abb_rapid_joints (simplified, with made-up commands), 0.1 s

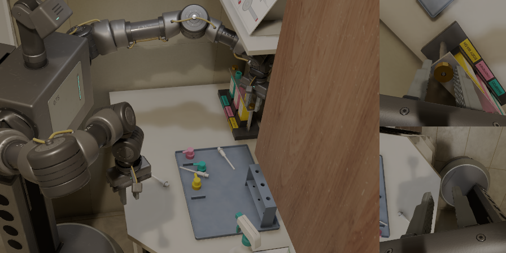R joints 127 32 -109 132 -70 24 52, 401 -204 275, 0 0 -100, -68 -73 0, 28. L joints 105 27 -138 48 -66 37 -2, 658 443 162, 0 0 -100, -90 44 0, 32. Torso joints 775. Base. Camera 718 -1014 1327, -15 73 -67, 97 25 6
T_ROB_R: MoveAbsJ [127.1,31.7,-109.2,132.2,-69.8,23.9,52.4], v10, fine, tool0;
T_ROB_R: g_MoveTo 27.6;
T_ROB_L: MoveAbsJ [105.1,26.7,-138.0,48.1,-66.3,36.9,-2.5], v10, fine, tool0;
T_ROB_L: g_MoveTo 31.6;
Set_torso [775.1];
Set_base [0.0,0.0,0.0];

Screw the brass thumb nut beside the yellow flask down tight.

T_ROB_L: MoveAbsJ [103.9,26.7,-134.9,45.8,-69.4,35.4,6.7], v150, fine, tool0;
T_ROB_L: g_MoveTo 39.6;
Set_base [-0.1,0.0,0.0];
